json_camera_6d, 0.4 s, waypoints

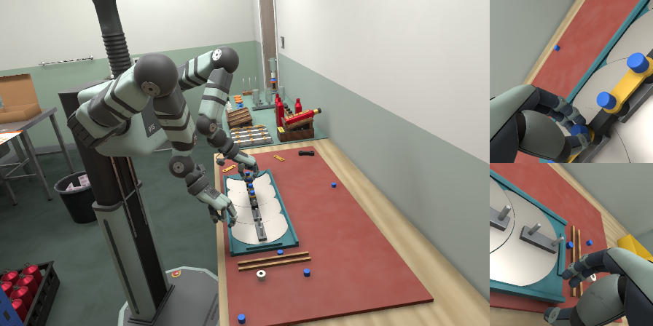R -63 168 917, 10 90 43, 90 10 -42, 37, tips 13 15 105, 20 64 106, 6 64 105, -8 34 55. L 15 59 1185, 9 87 48, -99 13 -6, 8, tips 13 -28 104, 20 -48 105, 5 -50 104, -9 -36 47. Base. Camera 1434, -10 -90 -43
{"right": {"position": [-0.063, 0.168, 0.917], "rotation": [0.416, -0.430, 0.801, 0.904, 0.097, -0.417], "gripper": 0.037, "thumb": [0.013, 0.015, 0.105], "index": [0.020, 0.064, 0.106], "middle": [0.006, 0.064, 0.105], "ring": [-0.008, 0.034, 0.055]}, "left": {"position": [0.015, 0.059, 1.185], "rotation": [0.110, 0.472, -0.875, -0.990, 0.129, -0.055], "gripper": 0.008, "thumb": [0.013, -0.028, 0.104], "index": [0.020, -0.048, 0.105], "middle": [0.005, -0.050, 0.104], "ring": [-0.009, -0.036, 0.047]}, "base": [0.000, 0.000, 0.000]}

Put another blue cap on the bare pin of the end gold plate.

{"right": {"position": [-0.063, 0.168, 0.918], "rotation": [0.419, -0.431, 0.799, 0.902, 0.099, -0.420], "gripper": 0.037, "thumb": [0.013, 0.015, 0.105], "index": [0.020, 0.064, 0.106], "middle": [0.006, 0.064, 0.105], "ring": [-0.008, 0.034, 0.055]}, "left": {"position": [0.016, 0.060, 1.186], "rotation": [0.110, 0.472, -0.875, -0.990, 0.129, -0.055], "gripper": 0.008, "thumb": [0.013, -0.028, 0.104], "index": [0.020, -0.049, 0.105], "middle": [0.005, -0.051, 0.105], "ring": [-0.009, -0.036, 0.047]}, "base": [0.000, 0.000, 0.000]}
